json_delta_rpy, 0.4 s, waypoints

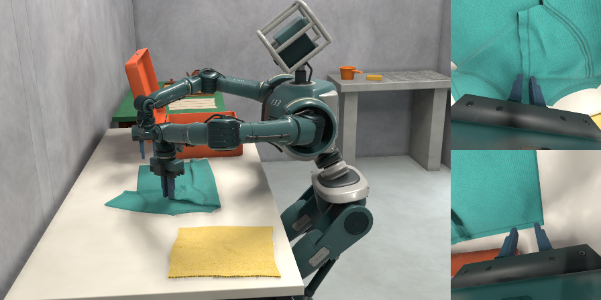R 577 -191 54, 0 -14 -99, 100 7 -1, 34. L 488 149 29, 1 0 -100, -75 66 0, 14. Base. Camera 370 1760 688, -4 -95 -31, -100 5 -3

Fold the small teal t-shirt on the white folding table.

{"right": {"position": {"x": 14.4, "y": 0.6, "z": -2.5}, "rotation": {"roll": -0.3, "pitch": -0.2, "yaw": 0.1}}, "left": {"position": {"x": 28.9, "y": 5.0, "z": 36.5}, "rotation": {"roll": 0.3, "pitch": 0.0, "yaw": 3.7}, "grip": 0.20}}
